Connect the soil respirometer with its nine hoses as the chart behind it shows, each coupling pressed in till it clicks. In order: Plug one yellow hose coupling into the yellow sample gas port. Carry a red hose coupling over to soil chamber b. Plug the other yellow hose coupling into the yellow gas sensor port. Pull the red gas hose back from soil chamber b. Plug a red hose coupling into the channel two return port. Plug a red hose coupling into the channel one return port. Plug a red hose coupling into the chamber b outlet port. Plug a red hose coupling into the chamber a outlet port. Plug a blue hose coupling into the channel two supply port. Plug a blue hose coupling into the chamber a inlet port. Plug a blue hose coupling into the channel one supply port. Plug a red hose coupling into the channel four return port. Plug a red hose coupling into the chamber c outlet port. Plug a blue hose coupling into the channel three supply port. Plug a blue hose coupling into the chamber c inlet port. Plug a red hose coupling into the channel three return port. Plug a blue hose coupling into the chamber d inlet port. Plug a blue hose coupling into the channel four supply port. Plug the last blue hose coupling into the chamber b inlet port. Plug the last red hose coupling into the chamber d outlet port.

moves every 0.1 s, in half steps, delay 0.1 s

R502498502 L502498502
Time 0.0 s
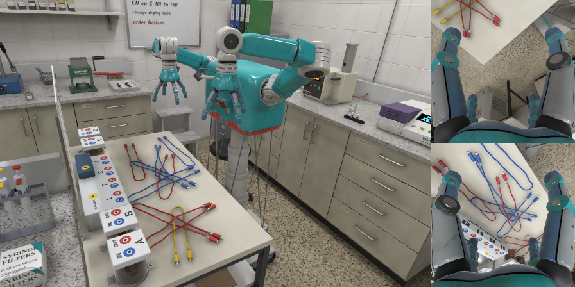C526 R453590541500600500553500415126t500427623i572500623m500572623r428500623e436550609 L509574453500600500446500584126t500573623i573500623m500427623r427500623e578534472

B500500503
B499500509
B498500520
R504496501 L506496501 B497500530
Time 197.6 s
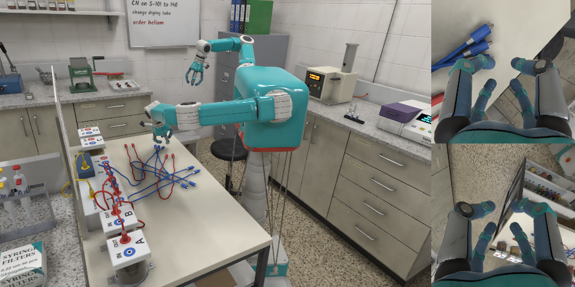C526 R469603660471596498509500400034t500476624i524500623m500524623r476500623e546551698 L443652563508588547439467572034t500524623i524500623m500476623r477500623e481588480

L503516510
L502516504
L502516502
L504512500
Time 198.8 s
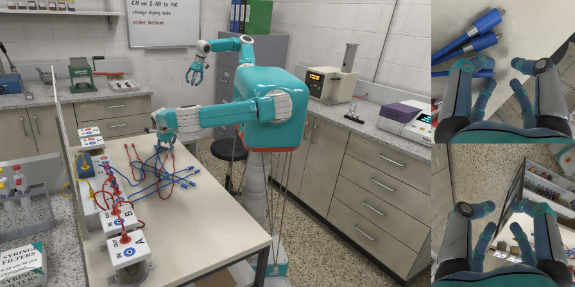C526 R469602660471596498509501400034t500476624i524500623m500524623r476500623e546551698 L447658561506588547438467571034t500524623i524500623m500476623r477500623e481590477

L508496487
L503488494500502500500
L501480496502508498500
L499472494508514497500
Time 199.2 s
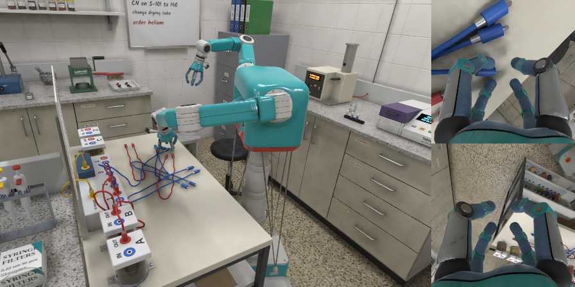C526 R469602660471596498509501400034t500476624i524500623m500524623r476500623e546551698 L448656559508588547440467573034t500524623i524500623m500476623r477500623e481588475

L499470490511520495500
L498468484513526494500
L499466478516530496500
L499464472518528496500
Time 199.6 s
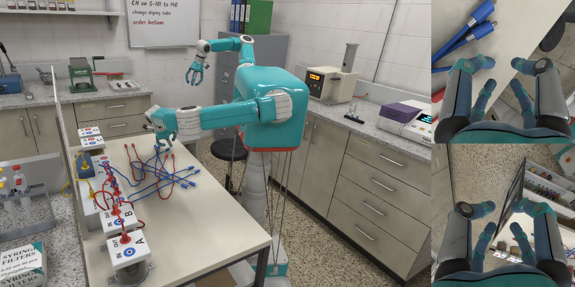C526 R469603660471596498509500400034t500476624i524500623m500524623r476500623e546551698 L448650556520582553452461579034t500524623i524500623m500476623r477500623e482590472

L500462468516524496500
L501468472512516497500
L500476480506510499500
L501486492
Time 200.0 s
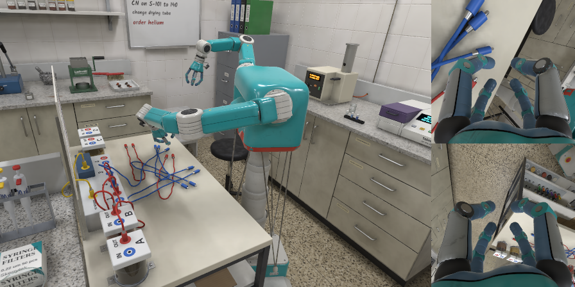C526 R469602660471596498509501400034t500476624i524500623m500524623r476500623e546551698 L447643550530577557462455581034t500524623i524500623m500476623r477500623e483591469

hold
hold
hold
L500508504
L499522508500498500500
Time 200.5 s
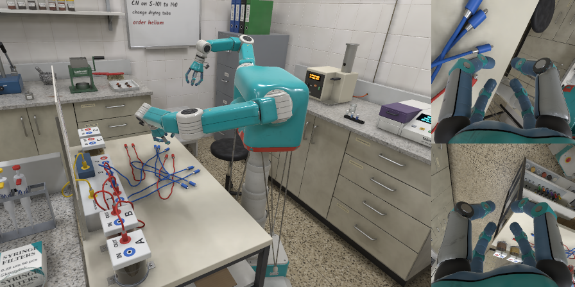C526 R469602660471596498509501400034t500476624i524500623m500524623r476500623e546551698 L447643550530577557462455581034t500524623i524500623m500476623r477500623e483591469

L498542514502498500500
L496554519502498500500
L498554516
L499548512500498500500
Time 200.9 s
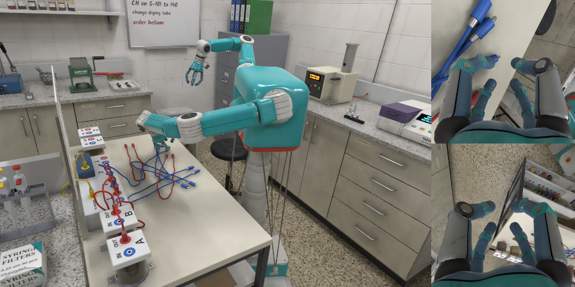C526 R469602660471596498509501400034t500476624i524500623m500524623r476500623e546551698 L446654554529576558461454580034t500524623i524500623m500476623r477500623e483598474

L501536506
L502522502
L502514500t500496500i497500501m500503501r505500500
Lt500495500i497500501m500503501
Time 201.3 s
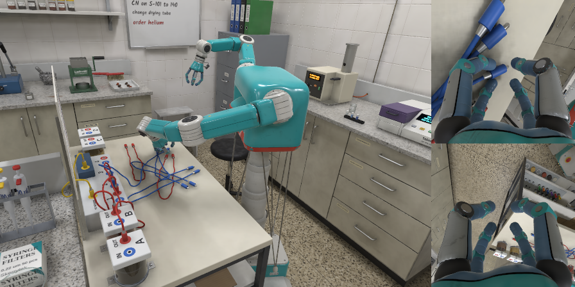C526 R469602660471596498509501400034t500476624i524500623m500524623r476500623e546550698 L446658555529576558461454580030t500523623i521500622m500480622r477500623e484600476

Lt500495500i498500501m500502501r506500500
Lt500495500i503500501m500497501r506500500
Lt500495500r506500500
Lt500495500r506500499
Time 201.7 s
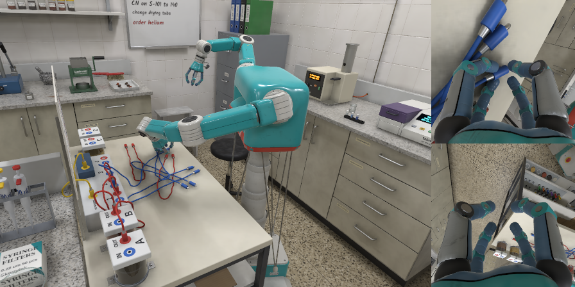C526 R469602660471596498509501400034t500476624i524500623m500524623r476500623e546551698 L446659555528576558461454580020t500516623i518500622m500483621r484500624e484600476

Lt500495500r506500500
Lt500495500r506500500
Lt500495500r505500500
Lt500495500r506500500
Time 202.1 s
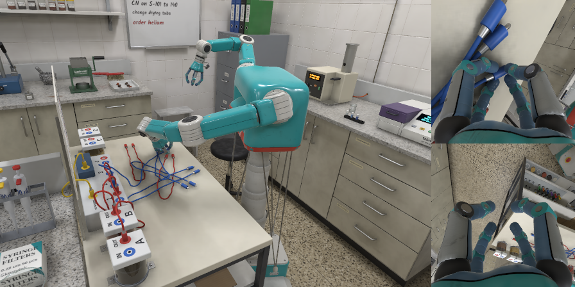C526 R469602660471596498509501400034t500476624i524500623m500524623r476500623e546551698 L446659555528576558461454580014t500510623i518500621m500483621r490500624e484600476

Lt500495500r506500500
Lt500493496i494500498m500506498r511500494
Lt500485491i482500492m500517492r522500485
Lt500490494i488500496m500512496r516500490
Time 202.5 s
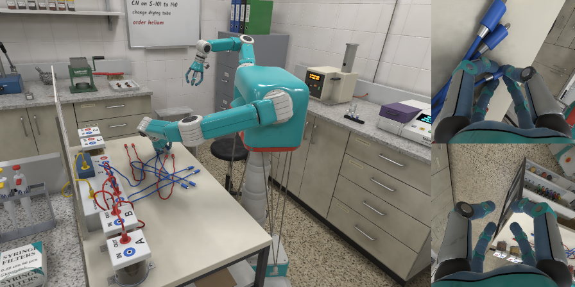C526 R469602660471596498509501400034t500476624i524500623m500524623r476500623e546551698 L446659555529576558461454580009t500507623i517500621m500485621r492500624e484601476

Lt500495497i494500498m500505498r511500494
Lt500495497i494500498m500505498r511500494
Lt500493497i492500497m500507497r512500493
Lt500492496i491500496m500509496r514500492
Lt500491495i490500495m500510495r515500491
L502506500i488500495m500511495r516500490
L502500500t500490494i487500494m500512494r518500489
L502494500t500489493i486500493m500513493r519500488
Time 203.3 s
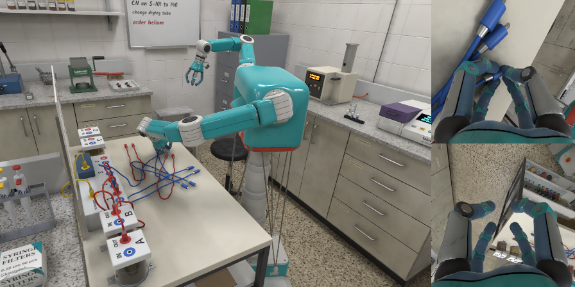C526 R469602660471596498509501400034t500476624i524500623m500524623r476500623e546551698 L446659555529576558461454579008t500506623i517500622m500485621r493500624e484601476

L502484500t500489493i484500492m500514493r519500488
L502476500t500488493i483500491m500515492r520500487
L502472500498500502500t500488493i483500491m500516491r520500486
L502470500499502504500t500487492i482500490m500517491r521500485
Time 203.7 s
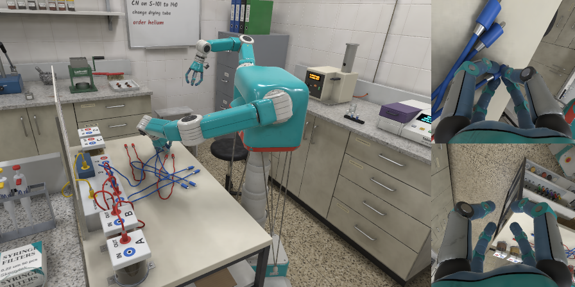C526 R469602660471596498509501400034t500476624i524500623m500524623r476500623e546551698 L446656555529576558461454580006t500505622i516500622m500486621r494500623e483598475

L502456500497504506500t500487491i480500489m500518490r522500484
L500438500495504511500t500486491i479500488m500519489r523500483
L502416500492506517500t500485490i478500487m500520488r524500482
L504404498490508519500m500521487r525500481
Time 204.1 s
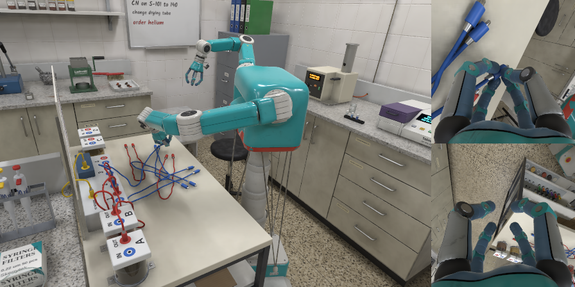C526 R469602660471596498509501400034t500476624i524500623m500524623r476500623e546551698 L446646554525580555466454582005t500504621i516500621m500486621r494500623e482589472

L508404487491510521500t500484489i477500485m500522486r526500479
L513418472489510522500t500484488i476500484m500523485r527500478
L516436454489510522500t500483488i475500484m500524484r528500477
L523450439489510522500t500483487i474500483m500525483r529500476
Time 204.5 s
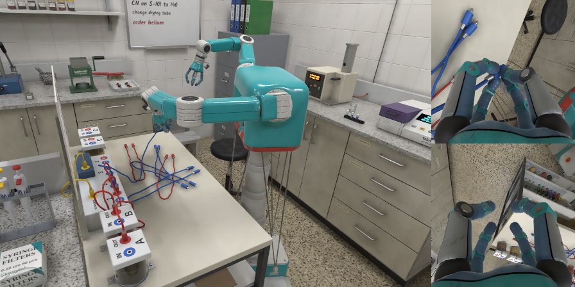C526 R469602660471596498509500400034t500476624i524500623m500524623r476500623e546551698 L448627550515587547479456588004t500504621i515500621m500486621r494500623e483575464

L528466420487510522500t500482486i474500482m500526481r530500474
L534478403486510520500i473500481m500527481r531500473e544458418
L538486386486512520500t500481486i472500481m500528480r532500472
L541490378486512520500t500481485i471500479m500529478r533500470
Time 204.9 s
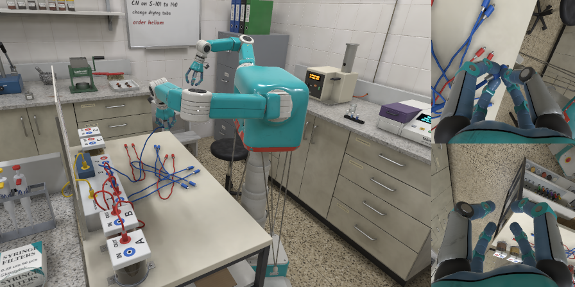C526 R469603660471596498509500400034t500476624i524500623m500524623r476500623e546551698 L453621531504592538492462592004t500503620i515500621m500486621r494500623e493566446

L543490376484512520500t500480484i470500478m500530477r533500469
L543490376484512518500i470500477m500531476r534500468
L541490376484512518500t500479483i469500476m500532475r535500467
L541490376484512518500t500478482i468500475m500532474r535500465e602480429
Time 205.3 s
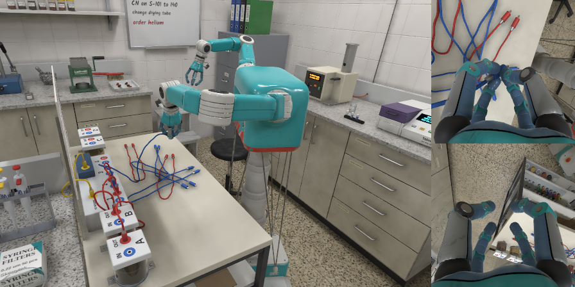C526 R469602660471596498509500400034t500476624i524500623m500524623r476500623e546551698 L461620504492596529506472596004t500503620i515500621m500486621r494500623e511562427

L543490376484510518500m500533473e608480440
L543490376482510518500r536500465e614482448
L543490376482512516500e618484459
L541490376482512516500
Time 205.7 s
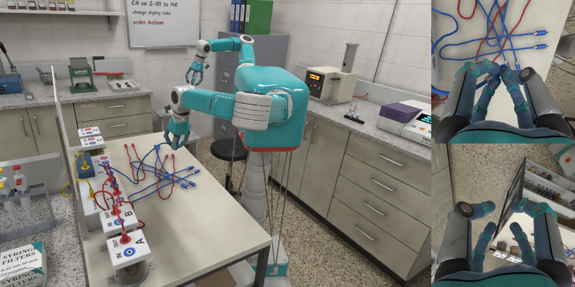C526 R469602660471596498509500400034t500476624i524500623m500524623r476500623e546550698 L469618476480596519517484597003t500503620i515500621m500486621r495500623e535558415

L541490374482510516500
L543488376482510516500
L543488376480512515500
L541490376480512515500
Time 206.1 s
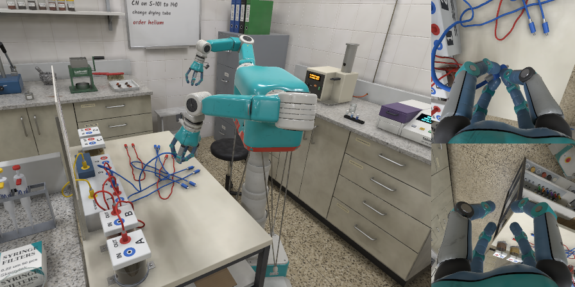C526 R469602660471596498509501400034t500476624i524500623m500524623r476500623e546551698 L477616449469595509526499597003t500503620i515500621m500486621r495500623e561555413

L539490376480512515500
L539490376480510515500
L528490382478510515500i468499475e565494518
L512492388478510515500i468499475e538502511
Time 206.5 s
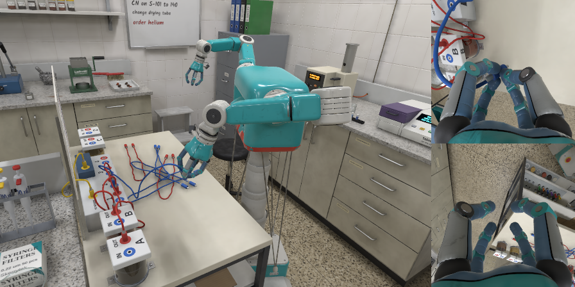C526 R469602660471596498509501400034t500476624i524500623m500524623r476500623e546551698 L484615422459591498532516593003t500503620i515500621m500486621r495500623e579553416

L491494392480510515500i468499475m499533473
L472496391479510513500i468499475m499533473
L450498391479510513500i468499475m499533473
L435502397479510513500t500477480i466499472m499535470r537500461
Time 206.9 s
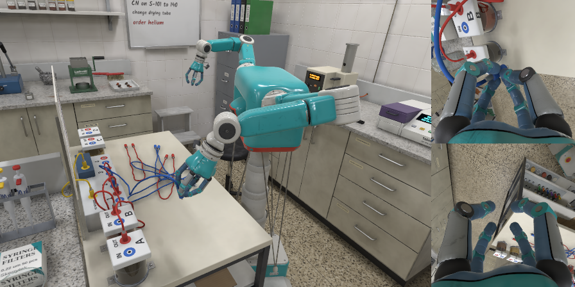C526 R469602660471596498509501400034t500476624i524500623m500524623r476500623e546551698 L480614398449585489537533587003t500503620i515500621m500486621r495500623e576554415

L428512406483508510500t500474476i463499466m499538464r539500455
L429524416487504508500t500472472i461499461m499540458r541500448
L436538435491502505500t500471470i460499458m499541455r542500445
L446544454i460499458
